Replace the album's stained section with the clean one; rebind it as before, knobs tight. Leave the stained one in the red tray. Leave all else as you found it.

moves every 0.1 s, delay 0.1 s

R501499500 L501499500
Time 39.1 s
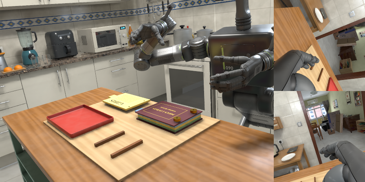C517 R506523494496549413406468486096t515488623i521606624m504606625r487607622l472604602e498558590 L554546435407496536535462586096t515512623i521394624m504394625r487393622l472396602e644608433

R502495501 L502495501e496499505
R503486502e501499490 L502486502e490495513
R503477502499500501500e503497484 L503478502499500501500e489488519
R502474501e504493484 L502474501e489484520
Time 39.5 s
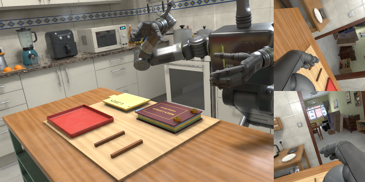C517 R506518494496548413406468486096t515488623i521606624m504606625r487607622l472604602e498557586 L555540436407495536535463586096t515512623i521394624m504394625r487393622l472396602e641605437

R502476500e505490486 L501475500e489482519
R500480499e506492488 L500480499e491483519
R499487498501500500500e506497489 L500488498e494489520
Re504504489 L500496499501500499500e494497516
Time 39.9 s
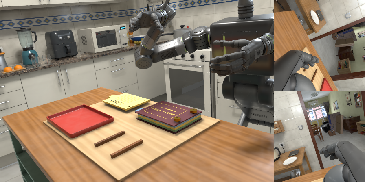C517 R506509494496549413406468486096t515488623i521606624m504606625r487607622l472604602e501554581 L555532436407495536535463586096t515512623i521394624m504394625r487393622l472396602e637599446

R500500499 L500500499e495501508
R501500499
hold
hold
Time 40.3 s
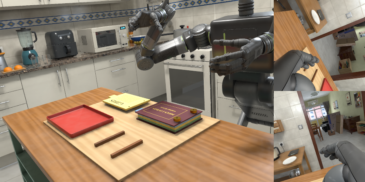C517 R506510494496549413406468486096t515488623i521606624m504606625r487607622l472604602e501555580 L554532435407496536535462586096t515512623i521394624m504394625r487393622l472396602e635599448

L502499501
L501500502499501500500
L499501503496503499500
L497502506492506497500
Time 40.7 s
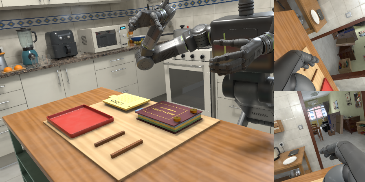C517 R506510494496549413406468486096t515488623i521606624m504606625r487607622l472604602e501555580 L554533436407497537536463586096t515512623i521394624m504394625r487393622l472396602e636599448

L496504509488508496500
L496507511485511494500
L496511513482514493500
L497513514480517493500
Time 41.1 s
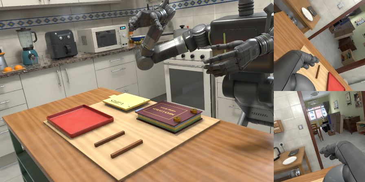C517 R506510494496549413406468486096t515488623i521606624m504606625r487607622l472604602e501555580 L552537441415515551548479585096t515512623i521394624m504394625r487393622l472396602e640596442

L499516514478519492500
L501519513476520492500e519485478
L504521512476522493500e522483477
L508523509476524494500e524481477
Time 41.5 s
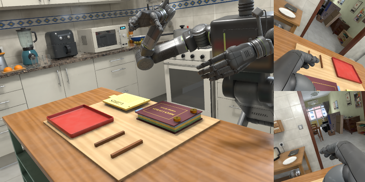C517 R506510494496549413406468486096t515488623i521606624m504606625r487607622l472604602e501555580 L553546448436543563570499572096t515512623i521394624m504394625r487393622l472396602e648590433

L511523505476524495500e525479477
L514523500478524496500e526477478
L517521496480523497500e527475480
L519519492482522499500e528474482
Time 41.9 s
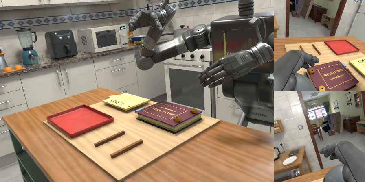C517 R506510494496549413406468486096t515488623i521606624m504606625r487607622l472604602e501555580 L559558448462568563590512541096t515512623i521394624m504394625r487393622l472396602e659580424

L520515488484521501500e528474485
L521513484486519502500e528474487
L521509482487517504500e528473489
L520507481489514505500e527474492
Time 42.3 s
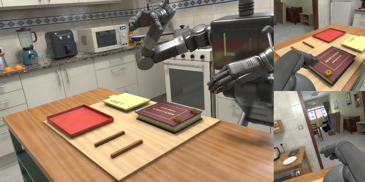C517 R506510494496549413406468486096t515488623i521606624m504606625r487607622l472604602e501555580 L568564441477580556597520510096t515512623i521394624m504394625r487393622l472396602e671569418

L519504479491512506500e525475494
L518502478492509506500e523477496
L516500478493507507500e521479498
L514498480494505507500e519481500
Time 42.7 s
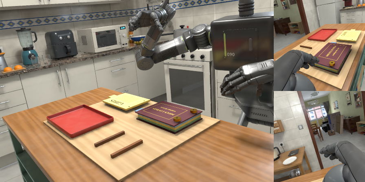C517 R506509494496549413406468486096t515488623i521606624m504606625r487607622l472604602e501555579 L575566432477584549595529494096t515512623i521394624m504394625r487393622l472396602e681559416

L513497481494504506500e517483500
L511497484495503505500e513487500
L508498487496501504500e510490501
L506497491497501503500e508492501
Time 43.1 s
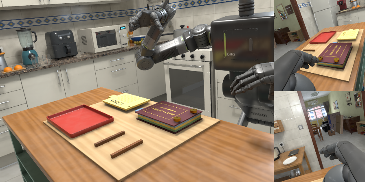C517 R506509494496549413406468486096t515488623i521606624m504606625r487607622l472604602e501555579 L580565424472586543592536487096t515512623i521394624m504394625r487393622l472396602e687553417

L504498495498500502500
hold
hold
hold
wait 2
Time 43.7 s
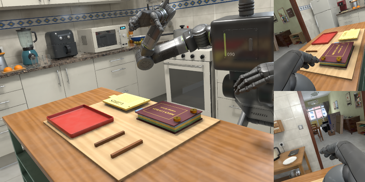C517 R506509494496549413406468486096t515488623i521606624m504606625r487607622l472604602e501555579 L581565423471586542592538487096t515512623i521394624m504394625r487393622l472396602e688552417

L501498501
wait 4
R500498500500500501500
R500496498500499504500
R500494496500499509500
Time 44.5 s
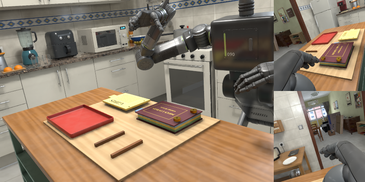C517 R506509493495549413407466486096t515488623i521606624m504606625r487607622l472604602e501555579 L581564423471586542592537487096t515512623i521394624m504394625r487393622l472396602e688552417

R500491494501499513500
R500488493501498517500
R501486491502498522500
R501484490502498526500
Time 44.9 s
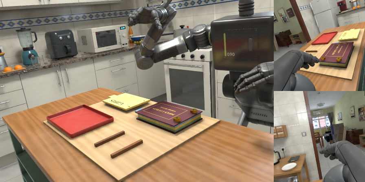C517 R506505490487548413416448483096t515488623i521606624m504606625r487607622l472604602e500554579 L581564423471586542592537487096t515512623i521394624m504394625r487393622l472396602e688552417

R503481489503499530500
R505481489504500534500
R507480488504500539500
R510479487505501543500
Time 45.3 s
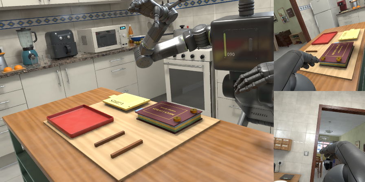C517 R506497485466542416450416478096t515488623i521606624m504606625r487607622l472604602e500551579 L581564423471586542592537487096t515512623i521394624m504394625r487393622l472396602e688552417

R514479487506503547500
R519481487506505551500
R524484487506506555500
R529487488506507558500
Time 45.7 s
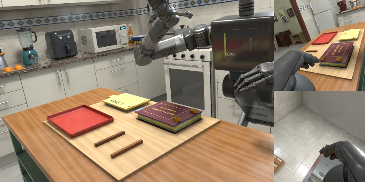C517 R512488479440514421516406471096t515488623i521606624m504606625r487607622l472604602e499548579 L581564423471586542592537487096t515512623i521394624m504394625r487393622l472396602e688552417

R533492488505509560500
R539498488504510564500
R544506488503509566500
R547516489502509568500
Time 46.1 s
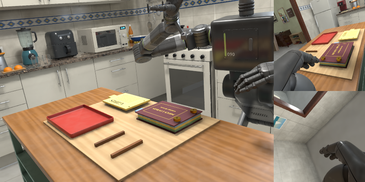C517 R527484474440462429579454458096t515488623i521606624m504606625r487607622l472604602e498544579 L581564423471586542592537487096t515512623i521394624m504394625r487393622l472396602e688552417

R548527490500508569500
R548537492498506569500
R546548495497503570500
R541557498496500570500
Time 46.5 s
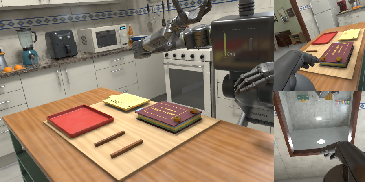C517 R547493470486426434581529449096t515488623i521606624m504606625r487607622l472604602e498541581 L581564423471586542592538487096t515512623i521394624m504394625r487393622l472396602e688552417

R533560500494498568500
R523555502490497566500e499487502
R513548501487496564500e499483499
R504543501485495563500e499483499
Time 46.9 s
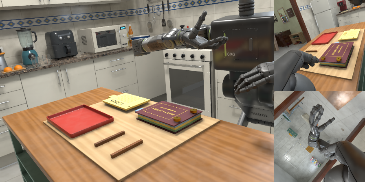C517 R565521470565448444513580441096t515488623i521606624m504606625r487607622l472604602e498536582 L581564423471586542592538487096t515512623i521394624m504394625r487393622l472396602e688551417

R496542500486494560500e499485498
R488541500488493557500e500485497
R483539500491492553500e500486497
R478535501493492549500e501487497
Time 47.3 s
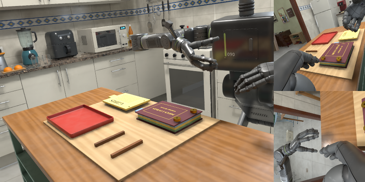C517 R563542471590509457459552425096t515488623i521606624m504606625r487607622l472604602e498530581 L581565423471586542592537487096t515512623i521394624m504394625r487393622l472396602e688552417

R474531501495492545500e500488500
R472527502497493541500e501489498
R472522502498493537500e501491498
R472517502499494533500e501491499
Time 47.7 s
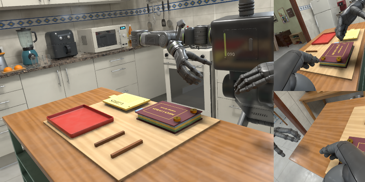C517 R551557471572560464446515417096t515488623i521606624m504606625r487607622l472604602e498525581 L581565423471586542592537487096t515512623i521394624m504394625r487393622l472396602e688552417

R475513502500495527500
R480510503501496521500
R484506502501497516500
R488503502500498512500
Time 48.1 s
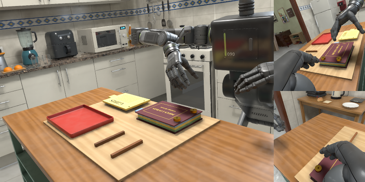C517 R540564472547583469451495413096t515488623i521606624m504606625r487607622l472604602e498523581 L581565423471586542592537487096t515512623i521394624m504394625r487393622l472396602e688552417

R494501502500499506500
R498500502500500502500
R500499501
hold
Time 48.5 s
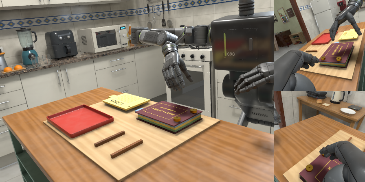C517 R537565472540586470453491412096t515488623i521606624m504606625r487607622l472604602e498523581 L581565423471586542592537487096t515512623i521394624m504394625r487393622l472396602e688552417

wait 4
R501498502
hold
hold
hold
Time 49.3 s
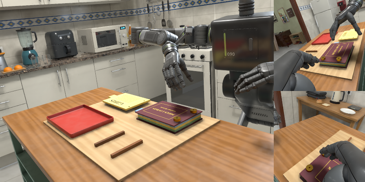C517 R537564472540586470453491412096t515488623i521606624m504606625r487607622l472604602e498523581 L581564423471586542592538487096t515512623i521394624m504394625r487393622l472396602e688552417

hold
Lr500502501
Li501500500m501500500r500525500l501510505
Li502500500m502500500r501555484l504540505
Li502500500r502559458l507562483
Lr502537446l506551456
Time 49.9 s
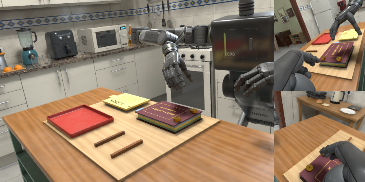C517 R537564472541586470453491412096t515488623i521606624m504606625r487607622l472604602e498523581 L581564423471586542592537487096t515512623i523395624m505394625r488437614l475424610e688552417

Lr501512463l503523457
Lr501501485l500502474
Lr500499497l500500494
Lr500500498l501500498
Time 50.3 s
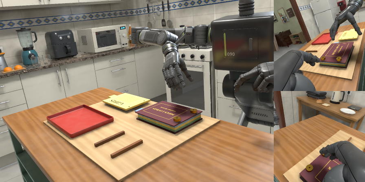C517 R537564472541586470453491412096t515488623i521606624m504606625r487607622l472604602e498523581 L581564423471586542592537487096t515512623i523394624m506394625r490460567l478462562e688552417

Ri499500500m500491500r500498500 Lr500500499l501500498
Ri497500500m500470494r500475500l501490505 Ll501500498
Ri495500500m501448474r501445484l504460505 Ll500500499
Ri495500500m502450454r502441459l507438483 Ll500499499
Rm502471458r502463446l506449456
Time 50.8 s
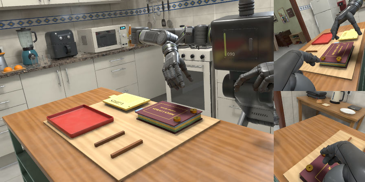C517 R537564472541586470453491412080t515488623i517605624m505561609r488563614l474576610e498523581 L581564423471586542592537487096t515512623i523394624m506394625r490460566l479462560e688552417

Rr501488463l503477457
Rl500498474
Rm500499498r500501497l500500494
Rm500500499r501500498l501500498
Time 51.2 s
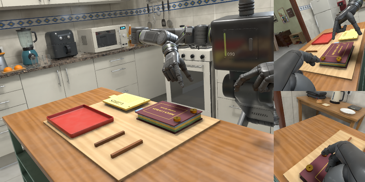C517 R537564472541586470453491412072t515488623i515605624m506544575r490540567l478539562e498523581 L581564423471586542592537487096t515512623i523394624m506394625r490460566l479461559e688552417

Rl501500498
Rr500500499
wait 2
B502495499
B508485497
B514471495
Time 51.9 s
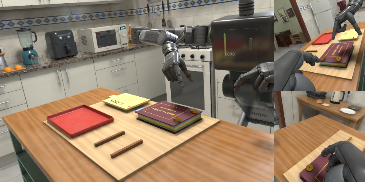C517 R537564472540586470452491412072t515488623i515605624m506544574r490540566l479539560e496523583 L580564423471586542592538487096t515512623i523394624m506394625r490460566l479461559e685552418

B520459493
B524451492
B526448491
B525449492
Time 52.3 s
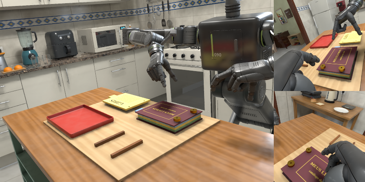C517 R519564481540586468451491413072t515488623i515605624m506544574r490540566l479539560e482523591 L561564431472586542591538485096t515512623i523394624m506394625r490460566l479461559e668552422

B522456493
B517465494
L505499500 B511476495
hold
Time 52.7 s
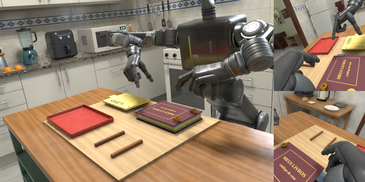C517 R494565491539586468449491415072t515488623i515605624m506544574r490540566l479539560e460523602 L536564440473586543591537483096t515512623i523394624m506394625r490460566l479461559e643551429

hold
hold
hold
hold
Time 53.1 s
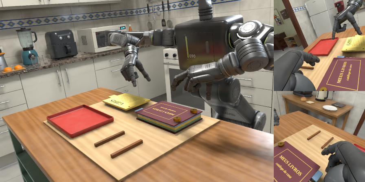C517 R495564491539586468449491415072t515488623i515605624m506544574r490540566l479539560e460523602 L536565440473586543591538483096t515512623i523394624m506394625r490460566l479461559e643551429

hold
hold
hold
hold
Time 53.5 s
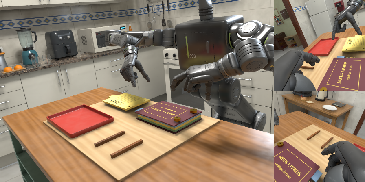C517 R494565492539586468448491415072t515488623i515605624m506544574r490540566l479539560e460523603 L535565441473586543591537483096t515512623i523394624m506394625r490460566l479461559e643552429

hold
hold
hold
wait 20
R502502499t500502501i500492502 L500501503498511499500t500498501i500505501m500502500
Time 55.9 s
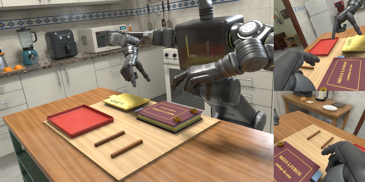C517 R494564492539586468448491415072t515488623i515605624m506544574r490540566l479539560e460523603 L535565440473586543591537483096t515512623i523394624m506394625r490460566l479461559e643552429

R503506497501500500500t500507502i500487502 L499502505496523498500t500493501i500511501m500508500
R503508496t500512501i500484501 L497503506494536498500t500489501i501514501m500512500
R503508495501501500500t500513501i500488500 L497504506492544498500t500487501i501512500m500512500
R504508496501501500500i500489500 L498505509491548499500t500488500i500511500m500512500
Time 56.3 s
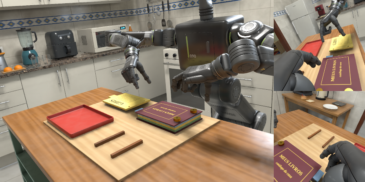C517 R495567490539587469448492415056t515496625i515590626m506544574r490540566l479539560e459524599 L536566442492589544578533447083t515503624i524408626m506404625r490460566l479461559e622557426

R505508496501501500500i500495500 L499506512491550501500t500488500i500511500m500512500e434494499
R505507497501500499500i500495500 L500507514491550502500t500488500i500512500m500512500e444483500
R505507497501500499500t500502498i500497500 L501508515491549504500t500488500i500511500m500512500e454471499
R504508496501501500500t500507499 L502508514492548506500t500490500i500505500m500507500e463464500
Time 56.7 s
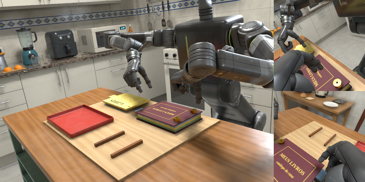C517 R497571488540587470448494415044t515504625i515582626m506544574r490540566l479539560e459525596 L536570446518594528521524405053t515488625i524422626m506419625r490460566l479461559e598550425

R505507495501501500500t500509500 L503508513494547507500t500498500i500503500m500505500e470458501
R505507495501500500500t500510500i501488499m500500499r500500499l500501499 L503509513496548507500t500498500m500503500e472451503
R505508496502500500500t500501500i500500499m500499500r500500501 L504510513497549508500t500498499i500503499e473453506
R505508496t500503500i500498500m500499500r500500501 L504509511499549509500t501485497i499508498m500507498r500500498l500500498e478462508
